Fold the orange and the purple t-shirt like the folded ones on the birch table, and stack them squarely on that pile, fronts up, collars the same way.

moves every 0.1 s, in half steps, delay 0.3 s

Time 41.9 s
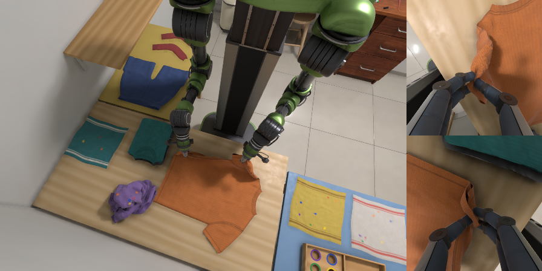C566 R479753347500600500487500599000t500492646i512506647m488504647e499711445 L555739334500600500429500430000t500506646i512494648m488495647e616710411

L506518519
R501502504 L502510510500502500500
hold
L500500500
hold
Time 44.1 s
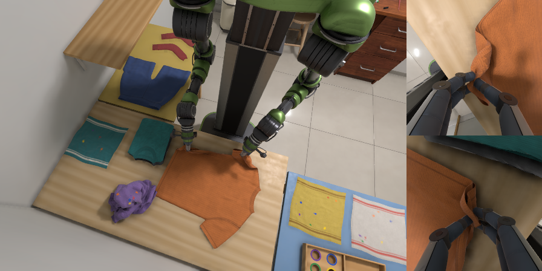C566 R481760355494599486486513598000t500492646i512506647m488504647e503703464 L558751344500600500424500435000t500506646i512494648m488495647e628703420

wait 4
L500500498
R498502499
hold
hold
R500500500
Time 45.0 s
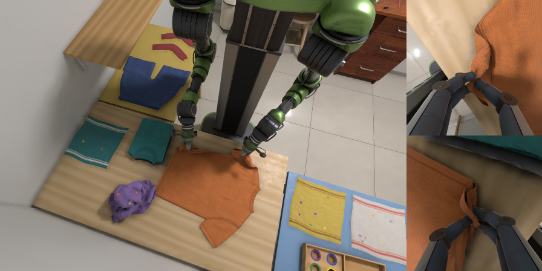C566 R481761356494598484485515598000t500492646i512506647m488504647e503702465 L558752344500600500424500435000t500506646i512494648m488495647e628703420

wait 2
Rt500521488i500484491m500484491
Rt500507494i500497496m500497496
Rt500490499i500511499m500513499
Rt500484500i500516500m500517500
Rt500483501i500517500m500519500
Rt500490501i500510501m500511501
Rt500497500i500504500m500504500
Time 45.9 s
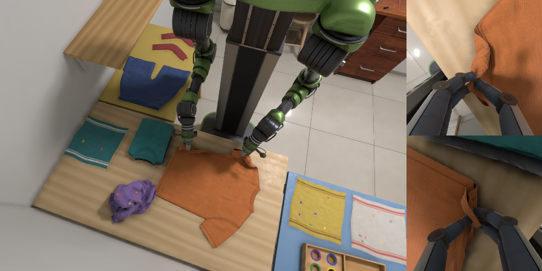C566 R481761355494598484485515598000t500491644i512508646m488507646e503702465 L558752344500600500424500435000t500506646i512494648m488495647e628703420

hold
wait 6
R501498504
R500494508
R498490517
R497486521500502500500
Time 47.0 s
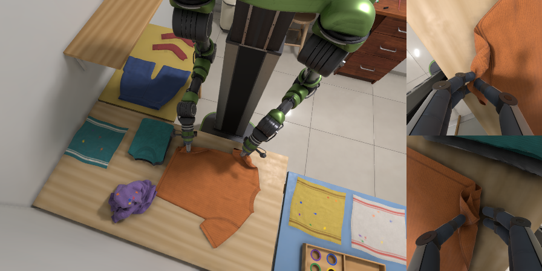C566 R481761355494598484485515598030t500476645i512523646m488523646e503702465 L558752344500600500424500435000t500506646i512494648m488495647e628703420

R498484525
R496480526
R496480526502502501500
R495478524506502499500
R494476520510502498500
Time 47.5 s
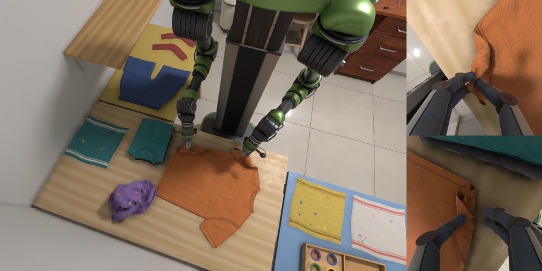C566 R481759359494598484486515598030t500476645i512523646m488523646e506700467 L558752344500600500424500435000t500506646i512494648m488495647e628703420

R494474518511502495500
R495474514513502495500
R495476514513502495500
R494478512513504495500
R496478509513504495500
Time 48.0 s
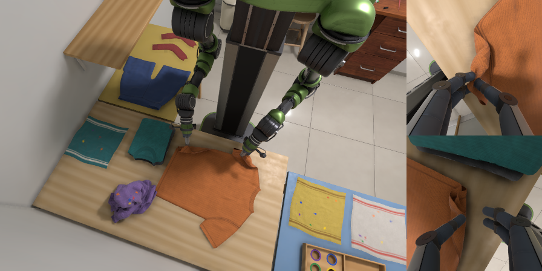C566 R480755364495599488487511598030t500476645i512523646m488523646e510698468 L558752344500600500424500435000t500506646i512494648m488495647e628703420

R495480505511502495500
R497482503509502496500
R498488500
R500492500
hold
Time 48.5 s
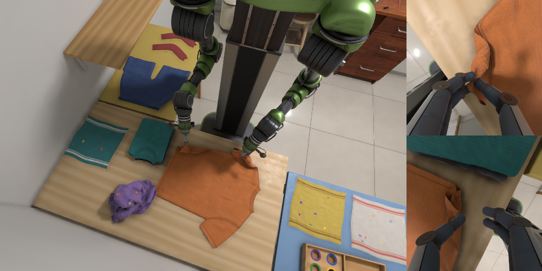C566 R479750366498600497489503599030t500476645i512523646m488523646e510700465 L558752344500600500424500435000t500506646i512494648m488495647e628703420

hold
hold
R500502492
R502504483502498500500
R504508472
R504510464501498498500
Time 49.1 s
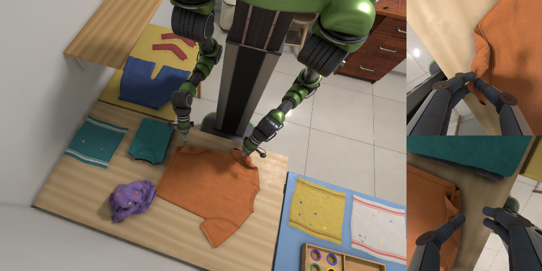C566 R479748366499600499490500599030t500476645i512523646m488523646e510701463 L558752344500600500424500435000t500506646i512494648m488495647e628703420

R505512458500496498500
R506512454
R506512455500496500500
R507510457
R506508464500498500500
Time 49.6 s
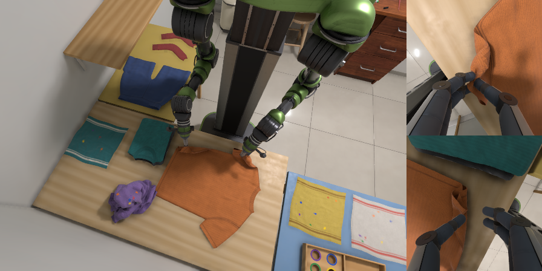C566 R479750361500600500489500599030t500476645i512523646m488523646e505705458 L558752344500600500424500435000t500506646i512494648m488495647e628703420

R504506472500498498500
R502504483
hold
R500500498500500500500
hold
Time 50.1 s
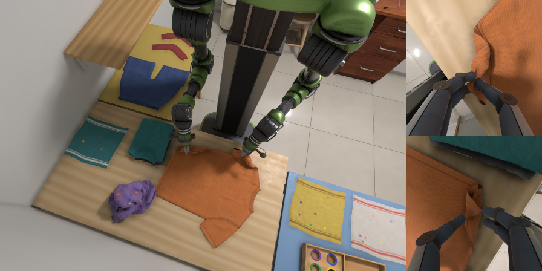C566 R481752352500600500486500599030t500476645i512523646m488523646e500709451 L558752344500600500424500435000t500506646i512494648m488495647e628703420

R500500502
hold
R500504502
R501508504
R502514508
R502522510
R501526512
